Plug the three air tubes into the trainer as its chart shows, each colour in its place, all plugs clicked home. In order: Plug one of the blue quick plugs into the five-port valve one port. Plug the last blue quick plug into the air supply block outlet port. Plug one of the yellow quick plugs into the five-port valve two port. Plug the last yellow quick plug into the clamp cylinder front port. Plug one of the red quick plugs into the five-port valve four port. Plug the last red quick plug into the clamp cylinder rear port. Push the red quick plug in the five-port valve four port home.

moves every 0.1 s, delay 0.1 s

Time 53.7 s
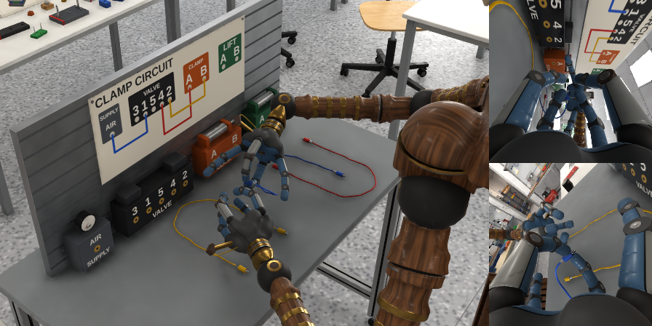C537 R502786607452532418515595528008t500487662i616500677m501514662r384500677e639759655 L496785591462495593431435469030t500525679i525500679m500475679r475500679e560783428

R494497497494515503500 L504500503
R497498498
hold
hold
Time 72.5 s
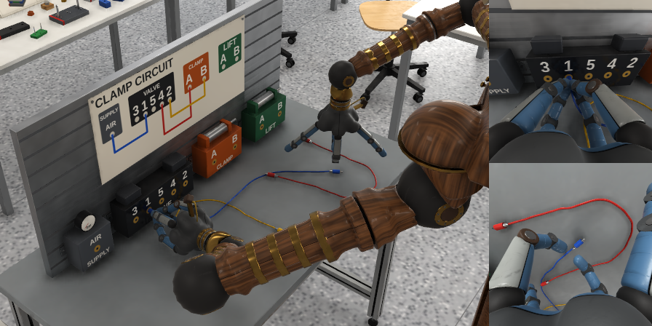C537 R573807663500600500491500400024t500478663i646500657m501522662r355500659e665693684 L445801591429517568540430559000t500507678i510497682m498487679r486503681e485727460

R507523489e498516499 L510495492t500515502i515503499m502488500r490497499
R504519493 L519486485501500500500t500513501i515502500m501488501r489498499
R502514497 L527477478t500508500i507500498m500493501r491499500
R501507499 L532467475502499499500i502500498r497500500
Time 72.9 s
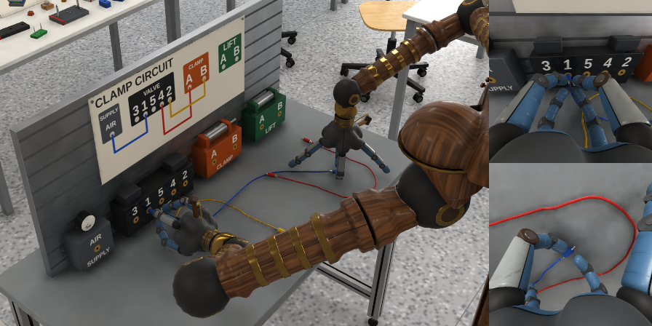C537 R575817659500600500491500400024t500478663i646500657m501522662r355500659e665699684 L451797586429517568540430559027t500522679i524500681m500476679r476500678e485724453

L536461477506499497500
Rm499500501 L540468482514497492500
L543480488521494488500r501500500
Rm499501501 L542490492525493487500
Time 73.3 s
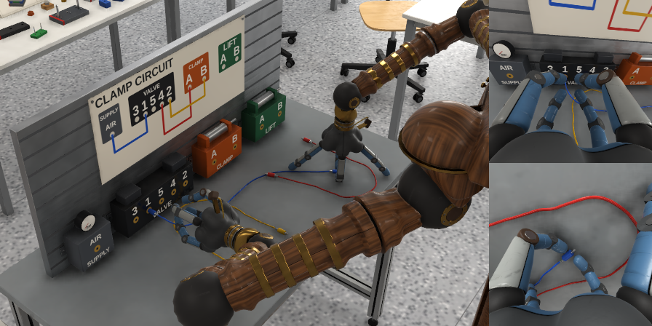C537 R575818659500600500491500400023t500478662i646500657m500521662r355500659e664699684 L465785578428515568533422552030t500525679i525500679m500475679r474500679e487723444

L539496495525494487500
L533498497522495489500
L525499497517496492500
L514499499509498496500
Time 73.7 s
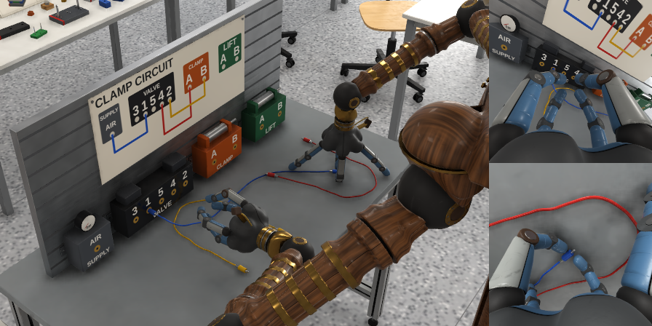C537 R575818659500600500491500400023t500478662i646500657m500521662r355500659e664699684 L483782575424506564510403521030t500525679i525500679m500475679r475500679e502746437

L504499500503499499500
hold
hold
Rt500499501
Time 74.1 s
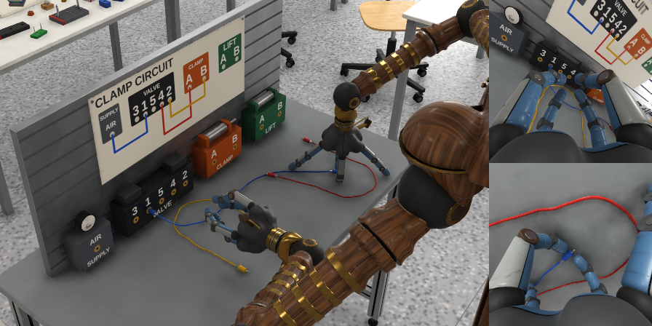C537 R575818659500600500491500400023t500479662i646500657m500521662r355500659e664699684 L485781575423505563507402516030t500525679i525500679m500475679r475500679e503748438

Rm499502502
L501499498
L500500498
Rt500499502
hold
L501499499
